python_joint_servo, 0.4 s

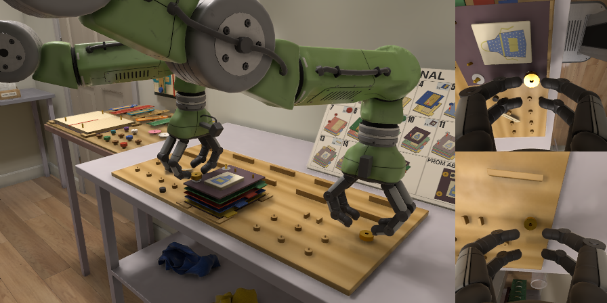R joints 12 -16 67 33 144 109 -144, 458 -283 844, -9 -1 -100, 13 -99 0, 32, tips 18 -24 131, 18 24 131, -18 24 130, -18 -23 131. L joints -26 -37 69 61 35 -116 62, 373 74 870, 0 8 -100, -100 6 0, 27, tips 18 22 131, 18 -21 131, -18 -21 130, -18 21 130. Torso joints 814. Base. Camera -100 -529 1183, 66 68 -33, 71 -70 -2
right.servo_j([0.204, -0.277, 1.168, 0.584, 2.505, 1.898, -2.517])
right.gripper.move(0.032)
right.move_thumb(0.018, -0.024, 0.131)
right.move_index(0.018, 0.024, 0.131)
right.move_middle(-0.018, 0.024, 0.130)
right.move_ring(-0.018, -0.023, 0.131)
left.servo_j([-0.458, -0.646, 1.204, 1.061, 0.604, -2.032, 1.076])
left.gripper.move(0.027)
left.move_thumb(0.018, 0.022, 0.131)
left.move_index(0.018, -0.021, 0.131)
left.move_middle(-0.018, -0.021, 0.130)
left.move_ring(-0.018, 0.021, 0.130)
torso.move(0.814)
base.move(0.000, 0.000, 0.000)

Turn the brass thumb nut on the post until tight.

right.move_middle(-0.018, 0.023, 0.130)
left.servo_j([-0.451, -0.702, 1.356, 0.907, 0.656, -2.019, 1.996])
